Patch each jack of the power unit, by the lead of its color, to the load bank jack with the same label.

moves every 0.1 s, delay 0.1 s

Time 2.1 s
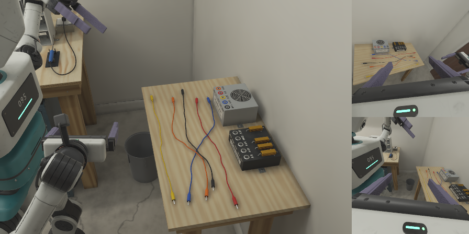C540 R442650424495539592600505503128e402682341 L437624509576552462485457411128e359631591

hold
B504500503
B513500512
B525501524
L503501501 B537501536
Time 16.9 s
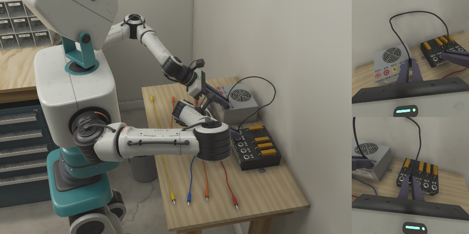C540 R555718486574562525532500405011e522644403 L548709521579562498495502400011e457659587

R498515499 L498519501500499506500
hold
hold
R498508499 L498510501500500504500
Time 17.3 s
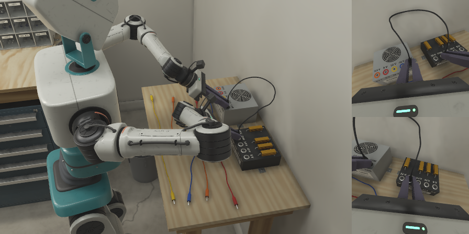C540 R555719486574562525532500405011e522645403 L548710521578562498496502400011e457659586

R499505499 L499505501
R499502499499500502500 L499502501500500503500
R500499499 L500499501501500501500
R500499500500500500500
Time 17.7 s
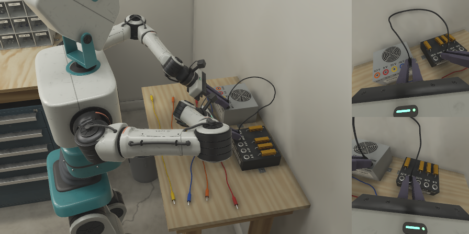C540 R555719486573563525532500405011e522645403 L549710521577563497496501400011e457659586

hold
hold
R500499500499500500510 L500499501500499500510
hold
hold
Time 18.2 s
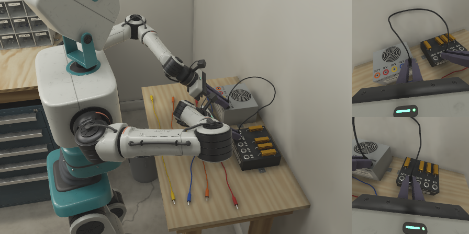C540 R555719486573564525532500405011e522644403 L549710521577564498496502400011e457659586

hold
R499497499 L499497499
R496486498 L496486500
R493474498e496482493 L493474500501501500500
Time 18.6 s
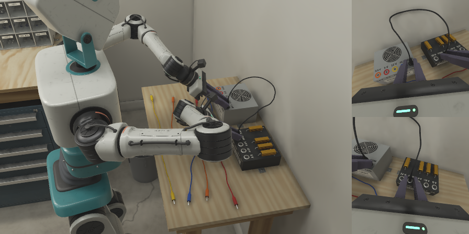C540 R555718485573564524532499405021e522644402 L548710522577564498496502400021e457658586

R490473497495497504500 L490473500505504504500
R489479496490494508500 L488479500508508509500
R489488495489492510500 L488488500510510512500
R490495495489492510500 L488495502511510512500
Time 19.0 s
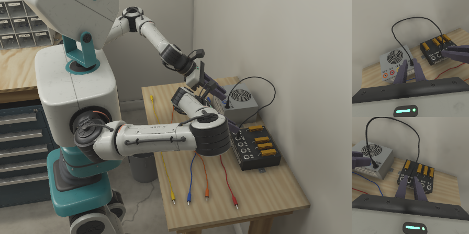C540 R551707484568570523537494407021e519635399 L544699522573568498490508401021e456649587

R491499493488492510500 L489499504511510512500
R492500491488492510500 L489500508511510512500
R494500487488492510500 L489500510511510512500
R494501484488492510500e495492496 L489501512511510512500
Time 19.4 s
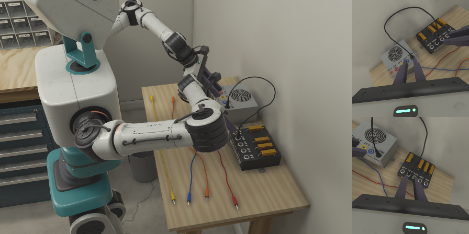C540 R547706481554582517549485414021e517630398 L539698524559581500472521406021e456642585

R495501482488492510500 L488501514511510512500e499488497
R495500481488492510500 L487500517511510511500
R494500480488492510500 L486500518511510511500
R494500478488492509500 L485501518511510512500
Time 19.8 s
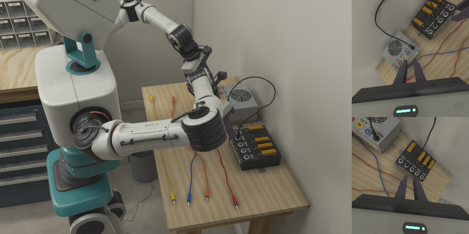C540 R545706473539592507562479425021e515627396 L534698530544589506454529416021e456637584

R493500476488492509500 L483500519511510512500
R492500475488492510500 L482500520511510512500
R491500475488492510500 L481500520511510512500
R491501475488492510500 L480500520511510511500
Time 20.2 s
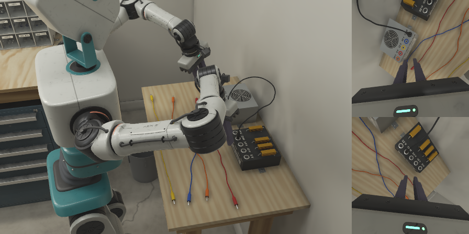C540 R541706463526596494574476437021e515627394 L526698538529594516436531430021e456635583

R491501474488492510500 L480500520511510511500
R490500474487492510500 L479501521511509512500
R489500475487492510500 L479500520511509512500
R489500476488492510500 L479500519511510512500
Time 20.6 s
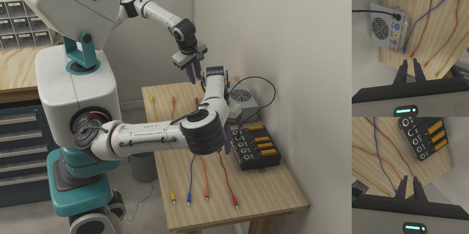C540 R537706452512597478585478452021e515628394 L517698547516595528421529446021e455633583

R489500476488492510500e500497504 L479500518511510512500
R489500476488492509500 L479500516511510512500e498487495
R489500479488492509500 L479500515511510512500e498482492
R489500481488492510500 L480500514511510511500e499481490
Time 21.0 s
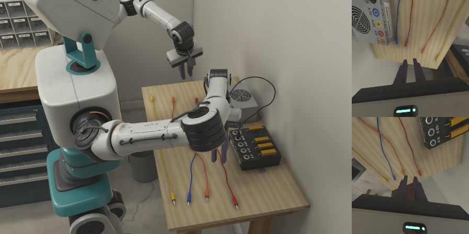C540 R533706441502592462593484466021e515627395 L508698555504591541409521463021e454629582

R489502483488492510500 L481503511511510512500e502484488
R489506486488492510500 L482508509511509512500e506491487
R489512491488492510500 L484517504511509512500e511494483
R490518495489493509500 L487526501510509511500e517500480
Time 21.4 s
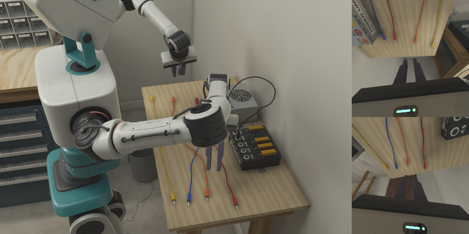C540 R528707433495584446598493481021e517628400 L499699560496583556402509480021e455623577

R492527497493496505500 L491538500506506506500e518512487
R495534498 L494548499e517523495
R497532500500499500500 L497546499e514528500
R499525500 L499537500e510527502
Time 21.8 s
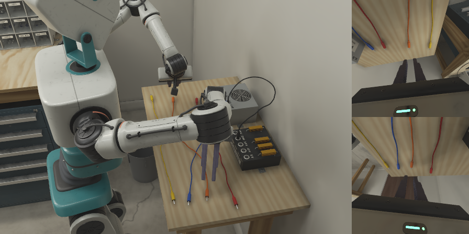C540 R524718432492576436599500488021e521635408 L495715560494576564401500490021e463628571

R500514500 L500521500
hold
hold
R500500500
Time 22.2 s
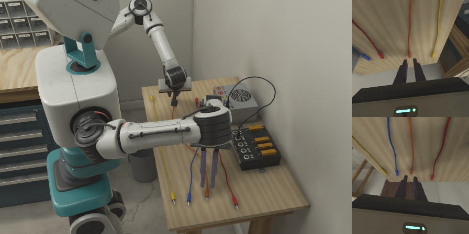C540 R524725432492577436599500488021e522638409 L495726560494576564401500489021e466635572

R500501500500500500503 L500501500500500501503
R501507500500499500500 L500506500500503501500
R501512500500497500500 L500512500500506500500
R501515499 L500514501500506500500
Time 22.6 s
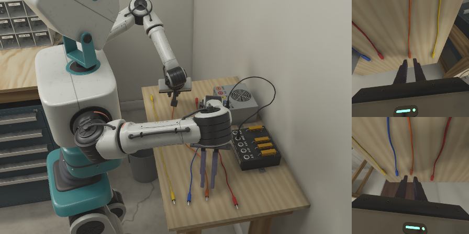C540 R524727432493577436599500489021e522639409 L495726560494576564400500491021e466635571

R500514499500498500500 L500514501500504500500
R500511500 L501511500
R500507500 L500507500
R500504500
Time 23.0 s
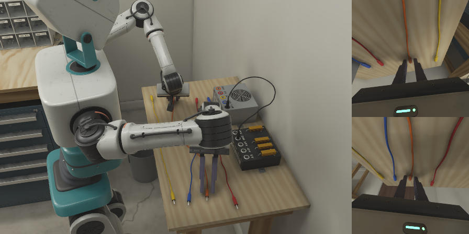C540 R524732432495577436600500492024e523642410 L495732560498576565400500498024e467638571

L500501500
hold
hold
R500501500500500500476 L500500500500500500476
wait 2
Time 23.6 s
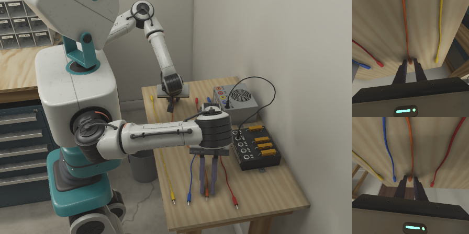C540 R524733432495576436600500492024e523643411 L495733560498576565400500497024e467639571

hold
hold
hold
R501499500 L500499500
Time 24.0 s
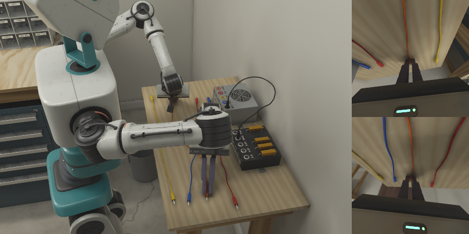C540 R524733432495576436600500492010e523643411 L495733560498576565400500498010e467639571

R500492500501501500500 L500491500499500499500
R500483500502501499500 L501481500498499498500
R501471501505503496500 L501469499496495496500
R502463503508506494500 L503461498493492493500
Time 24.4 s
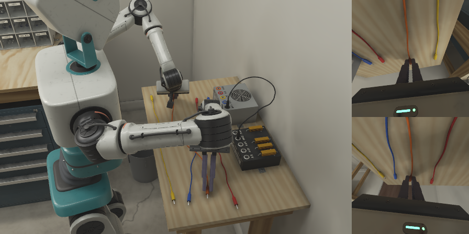C540 R524728432495578438600499491010e522640409 L495727560499578563400502496010e465636573

R506461505510508492500 L508459499491490490500
R509462508510508491500 L513460500490489489500
R513466510510508491500 L517463502490489489500
R516470511511508491500e488484484 L520467503490489489500e480487511
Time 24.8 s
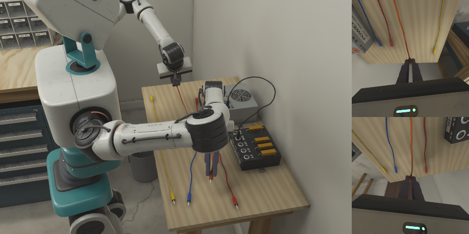C540 R527711435499587451597489479010e517631398 L499709560503586551403516480010e455627580

R518473512511508491500 L523472503490489489500
R520475513511508491500 L525474503490489489500
R521479515512508491500 L526477503490490489500
R521482515512508491500 L526481504490490489500
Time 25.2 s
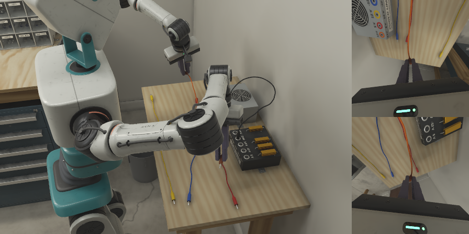C540 R536699440506594467591481464010e513626391 L509697561510592538412526460010e448623584

R521484515511508491500 L526484504490489488500
R520487515511508491500 L526486504489489488500
R519489516512508491500 L525488504489489489500
R519491516512508490500 L524490503490489489500
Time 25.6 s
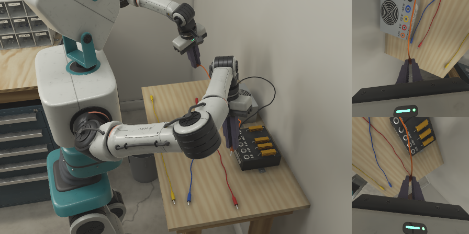C540 R544693447516597482583477449010e511625388 L521690563521594526425532442010e444624587

R518493515511508490500 L522493503490489489500
R516495515511507491500 L521494502490490488500
R513497516512507491500e497501493 L519497501490490488500
R511499516512508491500e497500494 L516499500490489489500
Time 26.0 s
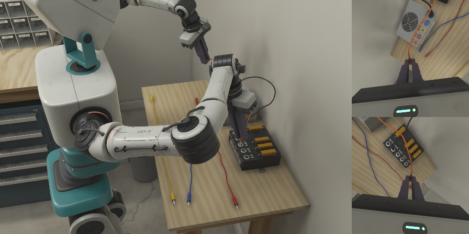C540 R552690454528596497573476436010e510625385 L530687564534593516442533426010e442627590

R508500516511508491500 L513499498489489489500
R505500517511508491500 L510499496489489488500
R502500518512508491500 L506500494490489488500e487505509
R499501517512508491500 L503501492490490489500e487504508
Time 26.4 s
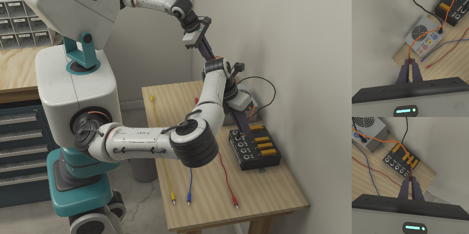C540 R555690461542590508561479423010e509626383 L536687563547588508462529412010e439630594

R497504517511508490500 L503503490489490489500
R497507518511508491500 L502506490489489489500
R497512518512508491500 L502510490489489489500
R498517516512508491500 L503512489490489489500
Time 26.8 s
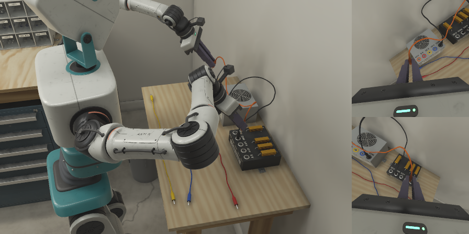C540 R554692469556581517548486413010e510627383 L537688559561579504481519404010e433633597

R498521514512508491500 L503516489490489489500
R499524513512508491500e512513514 L503518489489490489500
R503527512510507492500 L506521491490491490500
R506529510508506494500 L509522494492492492500
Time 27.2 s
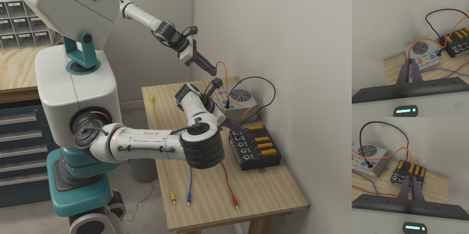C540 R553702475568569523536496407010e514632387 L538696554573568503498506400010e432640600

R509526506505503496500 L511519496
R509519504 L510514499499499499500
R506510501 L506507500
hold
